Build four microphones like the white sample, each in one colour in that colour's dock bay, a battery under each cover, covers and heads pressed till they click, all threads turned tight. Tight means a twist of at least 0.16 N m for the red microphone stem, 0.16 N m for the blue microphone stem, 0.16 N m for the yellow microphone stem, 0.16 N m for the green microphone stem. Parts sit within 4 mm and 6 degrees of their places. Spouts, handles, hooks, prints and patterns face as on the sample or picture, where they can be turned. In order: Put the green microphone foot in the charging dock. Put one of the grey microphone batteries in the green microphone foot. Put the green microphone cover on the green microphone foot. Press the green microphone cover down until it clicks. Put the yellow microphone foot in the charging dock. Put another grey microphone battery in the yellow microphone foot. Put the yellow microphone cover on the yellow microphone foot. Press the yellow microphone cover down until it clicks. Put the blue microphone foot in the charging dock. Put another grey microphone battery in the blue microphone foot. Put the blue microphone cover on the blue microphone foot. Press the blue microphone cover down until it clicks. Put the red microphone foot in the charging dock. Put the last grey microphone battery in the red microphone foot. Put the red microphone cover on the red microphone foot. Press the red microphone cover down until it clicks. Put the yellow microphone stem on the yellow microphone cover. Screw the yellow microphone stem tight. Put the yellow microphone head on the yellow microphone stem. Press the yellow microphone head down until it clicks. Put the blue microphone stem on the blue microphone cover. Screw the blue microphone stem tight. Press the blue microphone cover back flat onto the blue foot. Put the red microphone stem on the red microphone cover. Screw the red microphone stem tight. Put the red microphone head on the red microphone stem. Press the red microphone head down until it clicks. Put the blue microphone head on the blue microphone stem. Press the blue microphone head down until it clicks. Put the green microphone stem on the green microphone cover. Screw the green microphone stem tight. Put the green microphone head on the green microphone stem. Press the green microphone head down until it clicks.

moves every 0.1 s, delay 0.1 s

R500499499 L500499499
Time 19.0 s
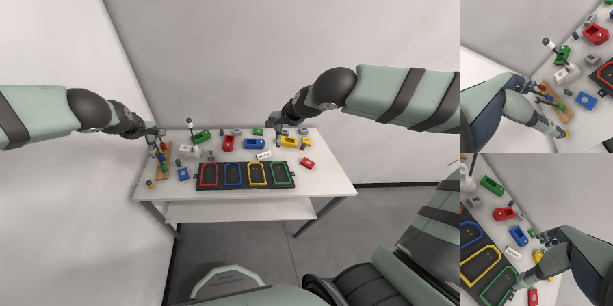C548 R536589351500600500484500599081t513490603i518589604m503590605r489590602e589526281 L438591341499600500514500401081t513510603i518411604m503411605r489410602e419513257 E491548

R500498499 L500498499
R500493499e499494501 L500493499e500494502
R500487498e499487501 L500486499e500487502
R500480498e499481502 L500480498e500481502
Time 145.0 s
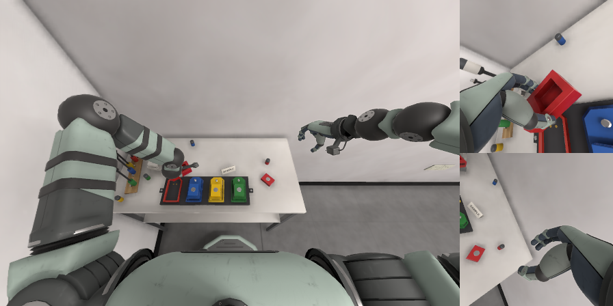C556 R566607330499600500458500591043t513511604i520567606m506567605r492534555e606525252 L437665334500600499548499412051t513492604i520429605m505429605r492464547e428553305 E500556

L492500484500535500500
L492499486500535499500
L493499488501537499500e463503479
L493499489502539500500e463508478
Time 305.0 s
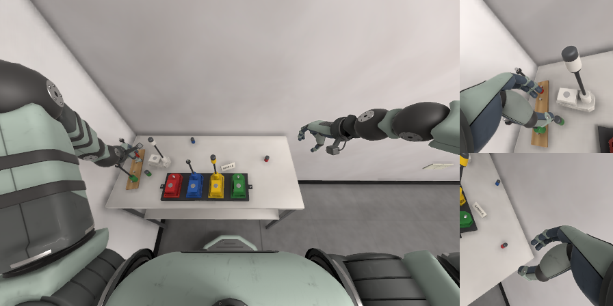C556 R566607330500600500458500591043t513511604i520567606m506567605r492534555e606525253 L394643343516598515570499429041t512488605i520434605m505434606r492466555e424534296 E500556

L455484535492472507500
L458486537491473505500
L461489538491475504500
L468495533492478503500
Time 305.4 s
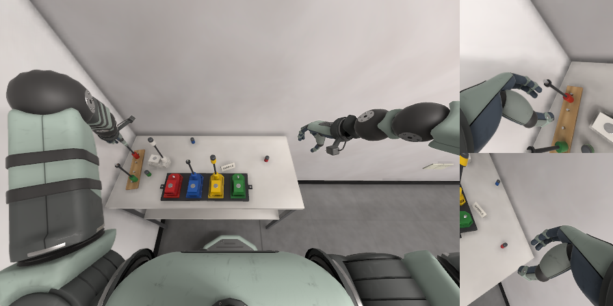C556 R566607330499600500458500591043t513511604i520567606m506567605r492534555e606525253 L375637358504600506592499461041t512488605i520434605m505434606r492466555e429540301 E500556

L476502526494482503500
L486504515496489502500
L494502505499495501500
hold
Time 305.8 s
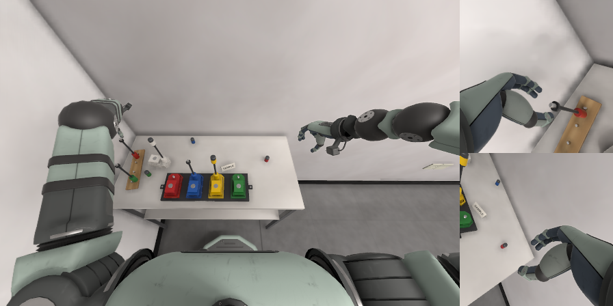C557 R566607330500600500458500591043t513511604i520567606m506567605r492534555e607525252 L366638367500600498598500482041t512488605i520434605m505434606r492466555e427558306 E500556

hold
L501499498500501500500
hold
L500503500t500498500i500503500m500503500
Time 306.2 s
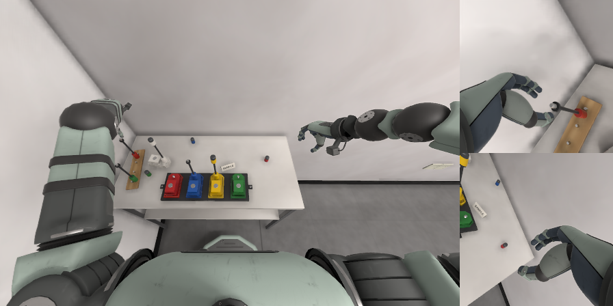C556 R566607330500600500458500591043t513511604i520567606m506567605r492534555e606525252 L366638367500600499598500482041t512488605i520434605m505434606r492466555e426559307 E500556

L501511499i500501500m500502500
L502519498500501499500t501489498i499506499m500506498r500500499
L502522498t500499500i500502500m500502500r499500500
L501520498t500495499i500503499m500503499
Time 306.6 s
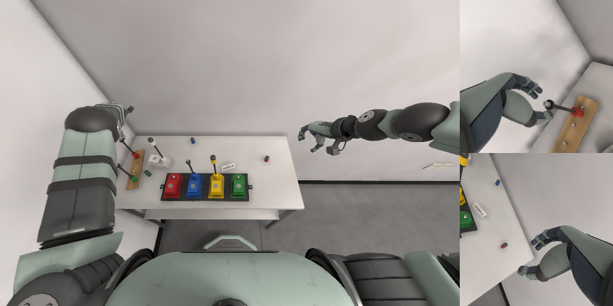C556 R566607330500600500458500591043t513511604i520567606m506567605r492534555e606525252 L367643367500600498598499481032t513482604i520437605m505438605r492466555e426562307 E500556

L500512499t500503501i500500501m500499501r500500501
L500503499
Li500499500
hold
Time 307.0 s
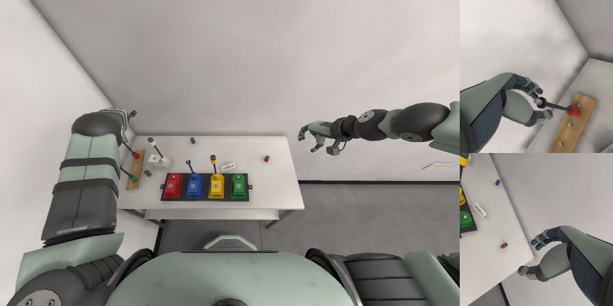C556 R566607330500600500458500591043t513511604i520567606m506567605r492534555e606525252 L367648367500600498598499481033t513484605i520438606m505438605r492466556e426566307 E500556

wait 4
L501499498t500497500i500501501m500503500
Lt500494500i500504501m500505500
Lt500494500i500504500m500505500
Lt500495500i500507500m500505500
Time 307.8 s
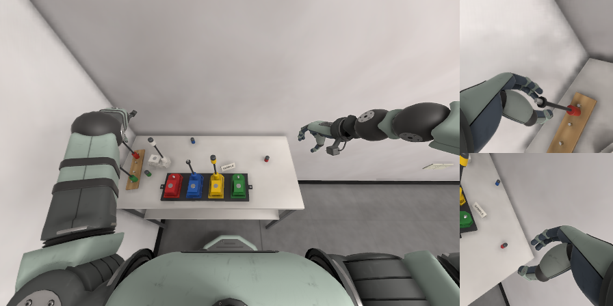C556 R566607330500600500458500591043t513511604i520567606m506567605r492534555e606525252 L367647367500600498598499481030t513482605i520438606m505440605r492466556e426565307 E500556

Lt500495500i500507500m500505500
Lt500495500i500506500m500505500
Lt500495500i500507500m500505500
Lt500495500i500507500m500506500
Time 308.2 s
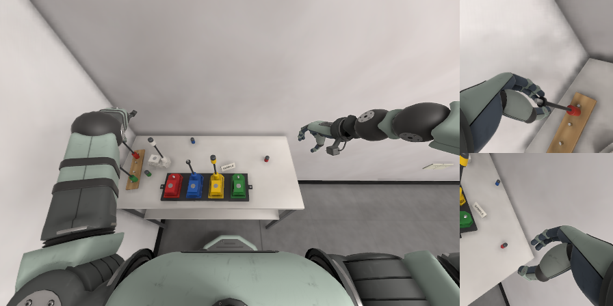C556 R566607330500600500458500591043t513511604i520567606m506567605r492534555e606525252 L367647367500600498598499481017t513476605i520446606m505446606r492466556e426565307 E500556

Lt500498499i500502499m500501499
Lt500493497i499503498m500502498r500500499
Lt501488496i499503498m500503498r500500497
Lt501486496i499505498m500505498
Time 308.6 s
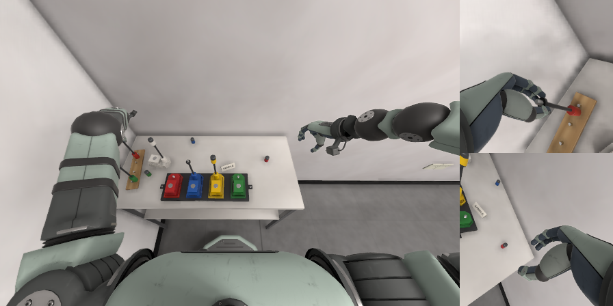C556 R566607330500600500458500591043t513511604i520567606m506567605r492534555e606525252 L367647367500600498598499481015t513475605i520449606m505448605r492466556e426565307 E500556

L500496499t501488497i499506498
L500489499t501489497r500500498
L501480497501497500500r500500498
L505473493501487500500r500500498
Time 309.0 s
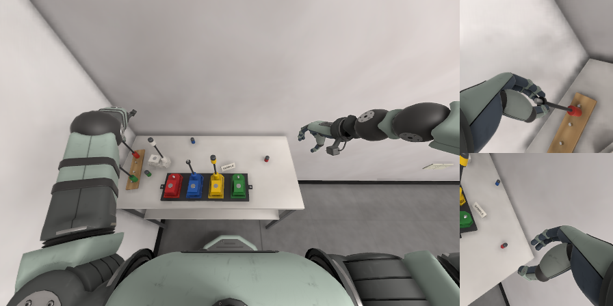C556 R566607330500600500458500591043t513511604i520567606m506567605r492534555e606525252 L367646367501600498598499481013t513473604i520448605m505448605r492466553e426564307 E500556

L510471488500476500500
L517473481500467500500r500500498
L522477475500462500500
L525481471499459500500
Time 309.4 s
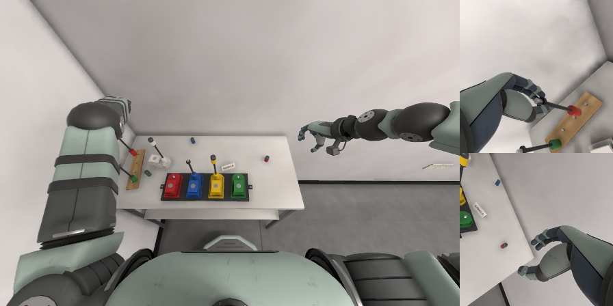C556 R566607330500600500458500591043t513511604i520567606m506567605r492534555e606525252 L371635363501600499599499511013t513473604i520448605m505448605r492466551e430559307 E500556

L525483469499458500500r500499498
L525485468500458500500
L526486467500458500500
L526487467499458500500
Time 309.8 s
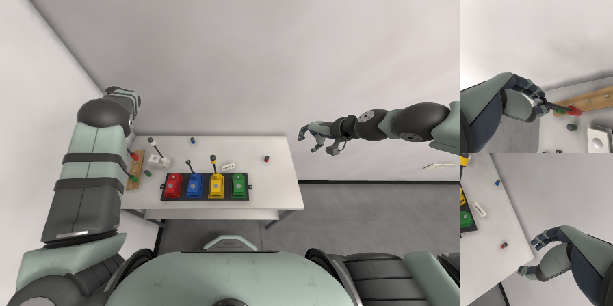C556 R566607330500600500458500591043t513511604i520567606m506567605r492534555e606525252 L381628351500600500577500564013t513473604i520448605m505448605r492465548e435557308 E500556

L527488467499458500500r500499499
L526490468500458500500
L524494469500461499500
L519501475499467499500
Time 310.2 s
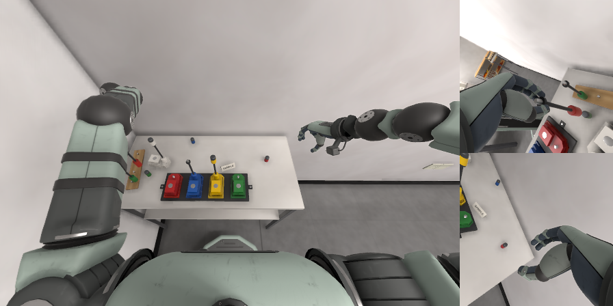C556 R566607330500600500458500591043t513511604i520567606m506567605r492534555e606525252 L392623338500600500527500596013t513473604i520448605m505448605r492464547e436555307 E500556

L513505482499476499500
L506505490499487500500
hold
hold
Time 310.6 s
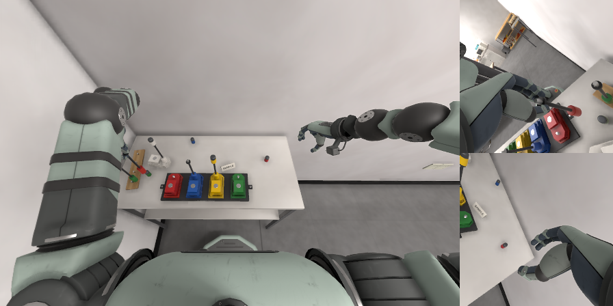C556 R566607330500600500458500591043t513511604i520567606m506567605r492534555e606525252 L398624332500600499492501600013t513473604i520448605m505448605r492464547e433554307 E500556

hold
hold
hold
L499500497
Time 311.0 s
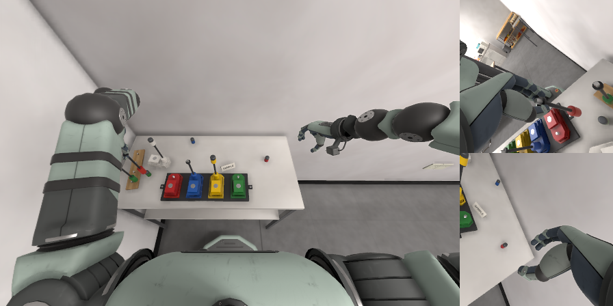C556 R566607330500600500458500591043t513511604i520567606m506567605r492534555e606525252 L398624331500600499492501600013t513473604i520448605m505448605r492464547e433554307 E500556

hold
hold
hold
B501498500
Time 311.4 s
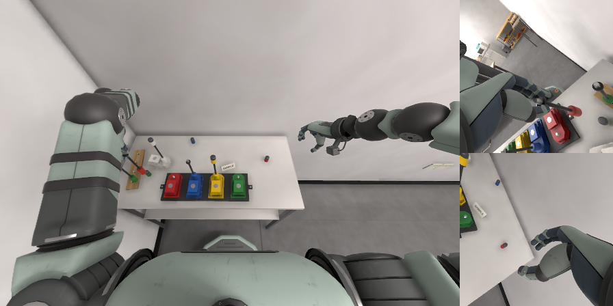C556 R566607330500600500458500591043t513511604i520567606m506567605r492534555e606525252 L398624331500600499492501600013t513473604i520448605m505448605r492464547e433554307 E500556

L500500498 B506489499
B514475499
B521463498
L508498503500500501500 B524458498
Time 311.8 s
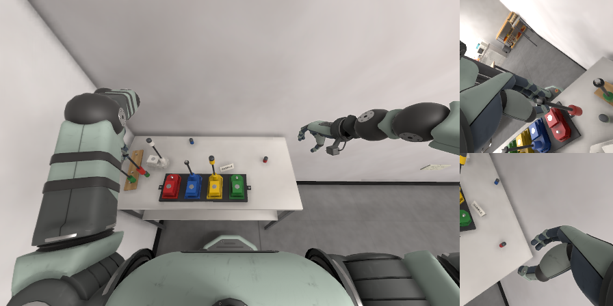C556 R567606331500600500458500591043t513511604i520567606m506567605r492534555e609525254 L399625332501600499492501600013t513473604i520448605m505448605r492464547e436554308 E500556

L507498502 B522461498
B516473499
B507489499
hold
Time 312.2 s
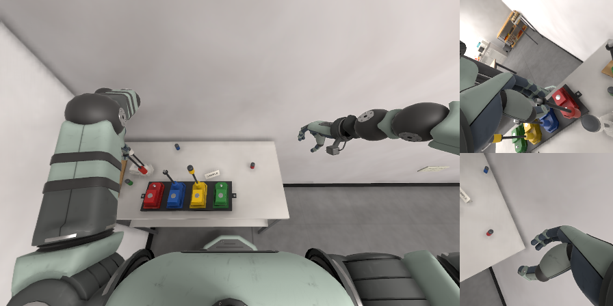C557 R565608330498600499458500591043t513511604i520567606m506567605r492534555e602525250 L397624330499600498492502600013t513473604i520448605m505448605r492464547e429554304 E500556

hold
hold
hold
hold
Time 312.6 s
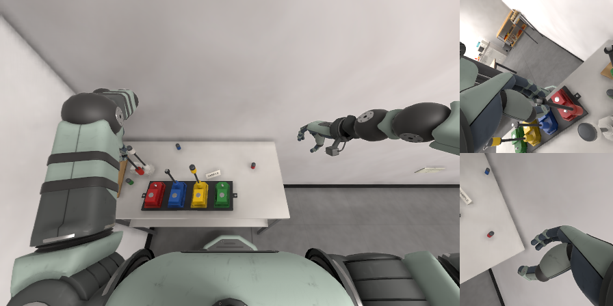C556 R566606330500600500458500591043t513511604i520567606m506567605r492534555e609525253 L398625331501600499492501600013t513473604i520448605m505448605r492464547e435554308 E500556

hold
hold
hold
hold
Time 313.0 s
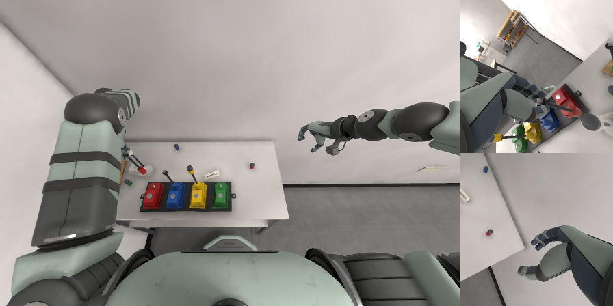C557 R566607330499600500458500591043t513511604i520567606m506567605r492534555e605525252 L398624331500600499492501600013t513473604i520448605m505448605r492464547e432554306 E500556

L500500497500499500500
L507503492500491500500
L513506484500482500500e483491494
L516509479501476500500e467488488
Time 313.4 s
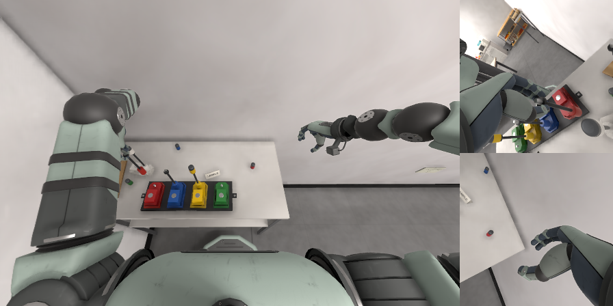C556 R566607330500600500458500591043t513511604i520567606m506567605r492534555e606525252 L399625330500600499487501599013t513473604i520448605m505448605r492464547e432553306 E500556

L516511476501473499500e451490481
L515513476500473499500e441496473
L512516482500475499500e444503471
L510517489500479500500e457508474
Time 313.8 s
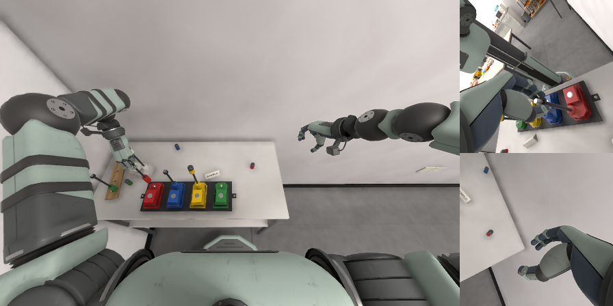C556 R566607330499600500458500591043t513511604i520567606m506567605r492534555e606525252 L405629322500600500454501589013t513473604i520448605m505448605r492464547e412549298 E500556

L506511495500487500500
hold
hold
Lt502489497m500506497
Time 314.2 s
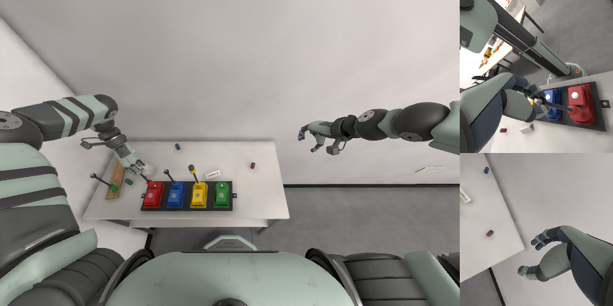C556 R566607330500600500458500591043t513511604i520567606m506567605r492534555e607525253 L408634320500600500437500578013t513473604i520448605m505448605r492464547e401551291 E500556

hold
hold
L500501498
L500504500501499499500
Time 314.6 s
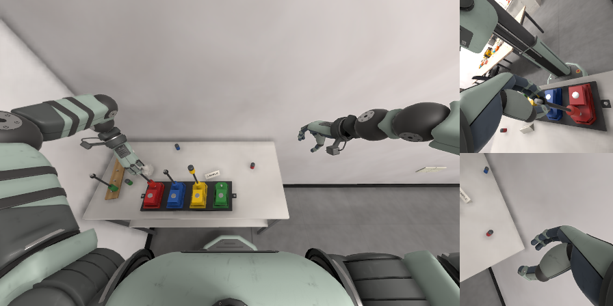C556 R566607330500600500458500591043t513511604i520567606m506567605r492534555e606525252 L408634319500600500438500578013t514474604i520448605m505448605r492464547e401551291 E500556

L500505500
L500504500e503498502
L500503499
L501502498
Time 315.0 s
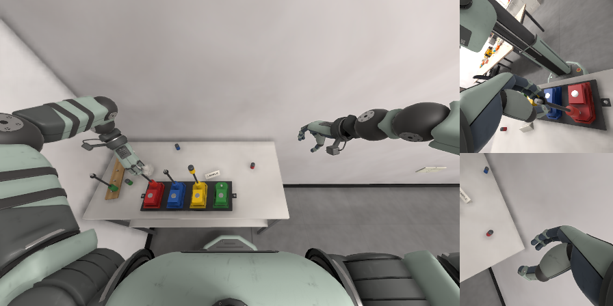C556 R566607330500600500458500591043t513511604i520567606m506567605r492534555e606525252 L408636320501600501437500577013t514474604i520448605m505448605r492464547e401552291 E500556

L501504498
L500505498
L500504499e503500502
L500502499
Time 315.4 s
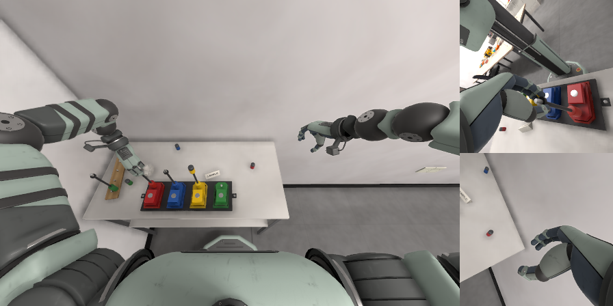C556 R566607330500600500458500591043t513511604i520567606m506567605r492534555e606525253 L408638320501600501437500578013t514474604i520448605m505448605r492464547e400552291 E500556

hold
hold
hold
hold
L500499498500513500500t500490497m500504499
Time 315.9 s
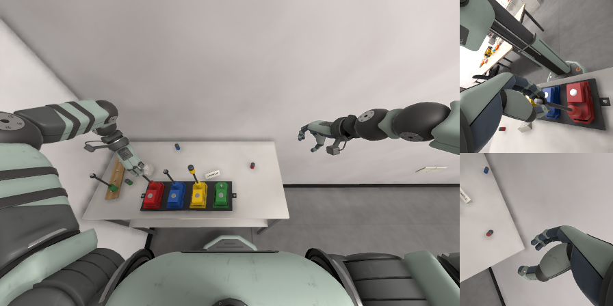C556 R566607330500600500458500591043t513511604i520567606m506567605r492534555e606525252 L408638320501600501437500577013t514474604i520448605m505448605r492464547e401551291 E500556

L500500498500528500500
L501500499500543500500t500491498i499505499
L501500499500554500500t500492498m500503499
L501500499500559500500
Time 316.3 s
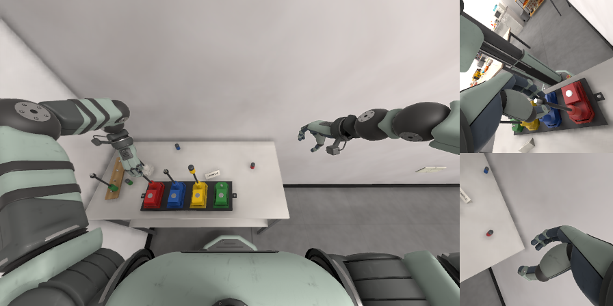C556 R566607330500600500458500591043t513511604i520567606m506567605r492534555e606525252 L408638320502600500467500594013t514474604i520448605m505448605r492464547e411548297 E500556

L500500498500560500500
L500500498500560500500t499493498i499505498
L499500499500560500500
L499500499501560500500
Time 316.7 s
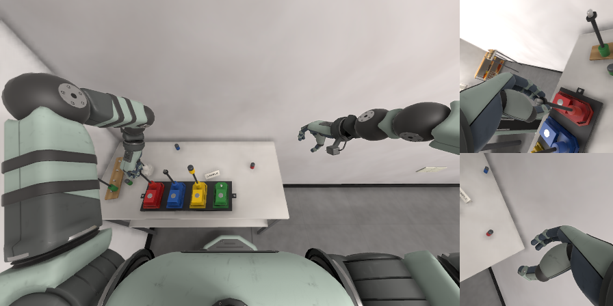C556 R566607330500600500458500591043t513511604i520567606m506567605r492534555e606525252 L408638319502600498549501587013t514474605i520448606m505449605r492464547e428540300 E500556

L500500499501560500500
L500500498500560500500i500504499m500502499r500500501
L499500499500559500500t498493498
L499500499500559500500
